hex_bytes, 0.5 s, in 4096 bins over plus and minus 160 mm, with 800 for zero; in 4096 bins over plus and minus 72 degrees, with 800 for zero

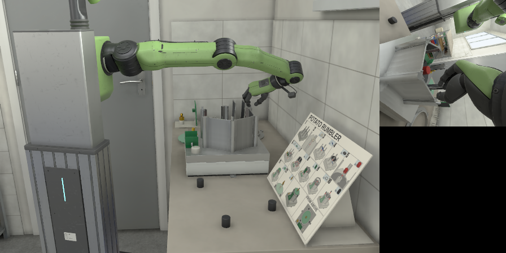R 258 341 1407, -12 75 65, -99 -12 -5, 15, tips 15 32 125, 24 62 125, 6 61 125, -10 40 66. Base. Camera 1360, -1 30 95, 100 2 0

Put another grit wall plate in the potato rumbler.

7C777B7B78537B2858C6E7FE7CC80080082E800800832800800800800800800800
